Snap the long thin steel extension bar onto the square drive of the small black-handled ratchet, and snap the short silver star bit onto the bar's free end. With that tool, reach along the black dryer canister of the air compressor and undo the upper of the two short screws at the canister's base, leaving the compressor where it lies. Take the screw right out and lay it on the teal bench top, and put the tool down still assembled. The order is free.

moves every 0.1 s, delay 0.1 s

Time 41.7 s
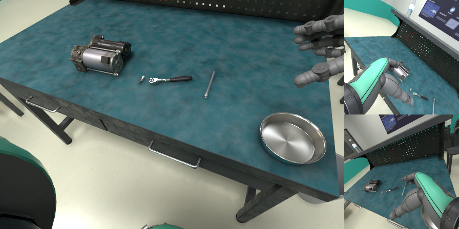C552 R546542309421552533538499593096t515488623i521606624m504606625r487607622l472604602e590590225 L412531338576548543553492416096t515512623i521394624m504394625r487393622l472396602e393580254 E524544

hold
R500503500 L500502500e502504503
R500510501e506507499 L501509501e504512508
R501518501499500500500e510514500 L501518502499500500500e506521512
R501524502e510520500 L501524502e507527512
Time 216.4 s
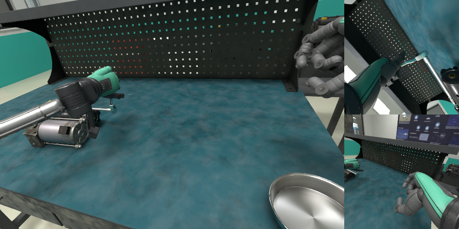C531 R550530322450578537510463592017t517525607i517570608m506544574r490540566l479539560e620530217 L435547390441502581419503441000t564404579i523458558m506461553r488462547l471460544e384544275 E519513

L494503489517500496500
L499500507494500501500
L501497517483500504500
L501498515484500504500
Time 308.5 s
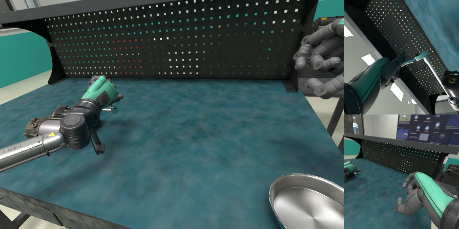C531 R550531322450578537510463592017t517525607i517570608m506544574r490540566l479539560e620531217 L435548386442491581419516443000t564404579i523458558m505461553r488462547l471460544e383547274 E519513

L500500510490499502500
L500500510490499502500
L500501510490500502500e505495508
L500502510489500502500
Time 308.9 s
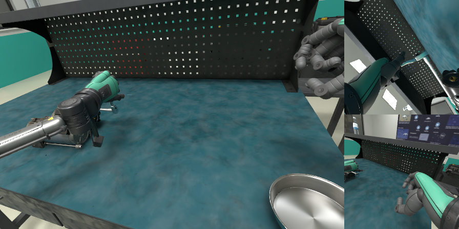C531 R550531322450578537510463592017t517525607i517570608m506544574r490540566l479539560e620531217 L436548390441501581419504441000t564404579i523458558m505461553r488462547l471460544e385547277 E519513

L500501511489500502500
L500502511489500502500
L500502510489500502500
L500502510489500502500
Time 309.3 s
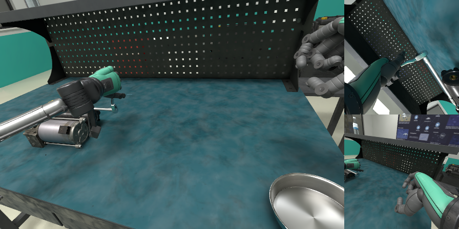C531 R550530322450578537510463592017t517525607i517570608m506544574r490540566l479539560e620531217 L437548393441512580420491441000t564404579i523458558m505461553r488462547l471460544e388545281 E519513

L500502511489500502500
L500502511489500502500
L501503512487500502500
L502506516481499504500
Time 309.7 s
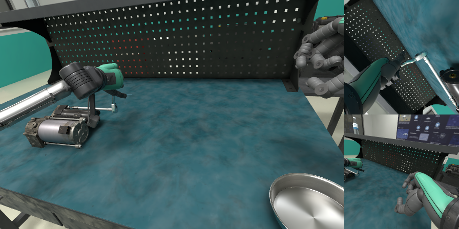C531 R550530322450578537510463592017t517525607i517570608m506544574r490540566l479539560e620531217 L437549397440522577420478444000t564404579i523458558m505461553r488462547l471460544e392544286 E519513

L502507516480499505500
L499501502498500500500
L495494487519501495500
L491493477530501492500
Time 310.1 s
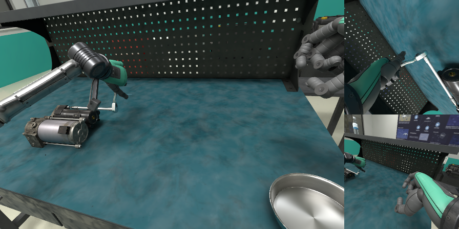C531 R550531322450578536510463593017t517525607i517570608m506544574r490540566l479539560e620530216 L438551400438531572422468447000t564404579i523458558m505461553r488462547l471460544e395543288 E519513

L490496475533500491500
L491499476533500492500
L491502478532501492500
L491505480530501492500
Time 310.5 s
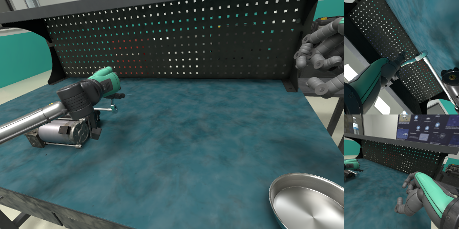C531 R550530322450578537510463592017t517525607i517570608m506544574r490540566l479539560e620531217 L436548391440505580420500440000t564404579i523458558m505461553r488462547l471460544e386546278 E519513

L494504487520501495500
L497502500505500499500
L499500508495500501500
L499499510491500501500
